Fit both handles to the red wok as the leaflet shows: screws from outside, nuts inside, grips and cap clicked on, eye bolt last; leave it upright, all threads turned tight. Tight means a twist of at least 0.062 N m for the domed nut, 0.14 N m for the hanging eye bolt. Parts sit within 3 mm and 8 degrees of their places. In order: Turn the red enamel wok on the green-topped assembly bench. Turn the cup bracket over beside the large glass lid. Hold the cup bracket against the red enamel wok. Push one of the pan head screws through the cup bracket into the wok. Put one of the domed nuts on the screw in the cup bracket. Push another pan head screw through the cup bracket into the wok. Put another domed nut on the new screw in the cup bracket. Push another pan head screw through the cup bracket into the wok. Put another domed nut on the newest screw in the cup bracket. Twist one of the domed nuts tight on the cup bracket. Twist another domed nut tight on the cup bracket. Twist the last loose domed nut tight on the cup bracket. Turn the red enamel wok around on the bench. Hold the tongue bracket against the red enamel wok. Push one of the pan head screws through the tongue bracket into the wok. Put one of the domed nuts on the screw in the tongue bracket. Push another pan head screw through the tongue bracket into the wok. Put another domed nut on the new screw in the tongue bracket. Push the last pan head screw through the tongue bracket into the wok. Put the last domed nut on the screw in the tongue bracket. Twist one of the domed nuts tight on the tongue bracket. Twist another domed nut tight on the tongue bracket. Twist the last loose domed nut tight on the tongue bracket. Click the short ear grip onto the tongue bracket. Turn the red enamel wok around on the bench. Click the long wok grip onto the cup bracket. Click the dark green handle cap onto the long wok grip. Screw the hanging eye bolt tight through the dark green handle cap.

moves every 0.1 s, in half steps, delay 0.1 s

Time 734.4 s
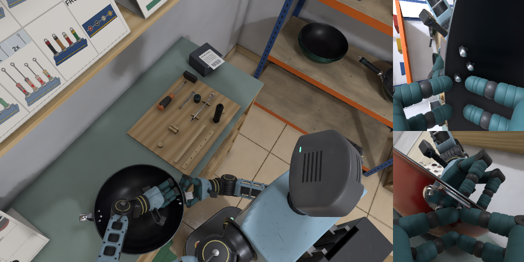C561 R503754325407471478498443582000t519493609i519508609m481505609r481493616e624746317 L502751326576546546467588467012t519514609i519486609m481486609r481513609e463685236

L501516484367446459500
L503514482367444457500
L508510481371446457500
L510504481379448460500
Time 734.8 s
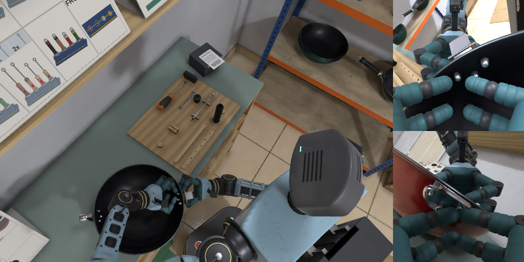C561 R503754325407471478498443582000t519493609i519508609m481505609r481493616e624745317 L501754323577557530502544410012t519514609i519486609m481486609r481513609e461683241

L511502483392454465500e486484547
Re502502502 L509500487426468476500e489480537
hold
hold
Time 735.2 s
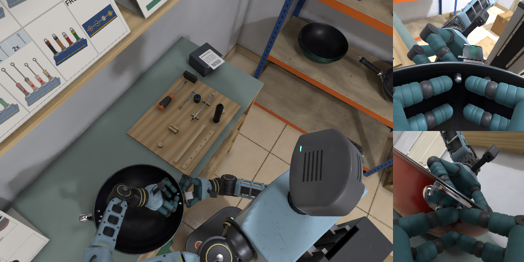C561 R503754325407471478498443582000t519493609i519508609m481505609r481493616e624745317 L503755320582554516530482406012t519514609i519486609m481486609r481513609e459682248

hold
hold
L502498500500500500500t500499500i500501500m500501500
Lt500495500i500505500m500505500r500496500
hold
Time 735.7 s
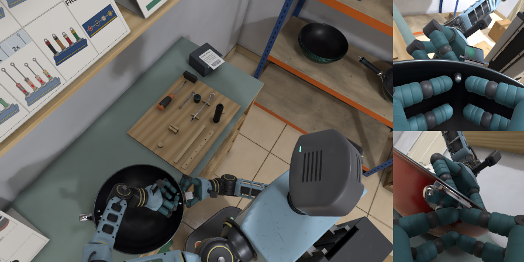C561 R503754325407472478498443582000t519493609i519508609m481505609r481493616e624746318 L503755320583554515532475409012t519514609i519486609m481486609r481513609e458681250

L502500500t500495500i500505500m500505500r500496500
Lt500495500i500505500m500505500r500496500
Lt500495500i500505500m500505500r500496500
L502498500506502502500t500496500i500505500m500504500r500496501
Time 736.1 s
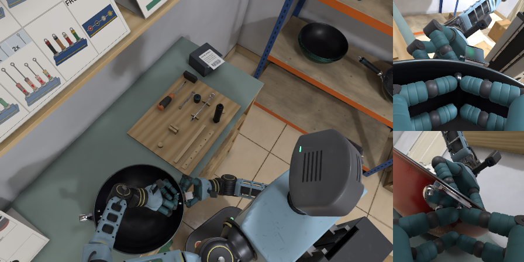C561 R503754325407471478498443582000t519493609i519508609m481505609r481493616e624746318 L503755320583553515532475409002t519509609i519491609m481491609r481510608e458681250

L502498506537516513500t500498499i500503498m500502499r500498499
L501500512572530526500t500497497i500505496m500503497r500497497
L501498516599542536500t500495496i500507495m500506496r500495496
L499496518611548539500t500494496i500508495m500506496r500494496
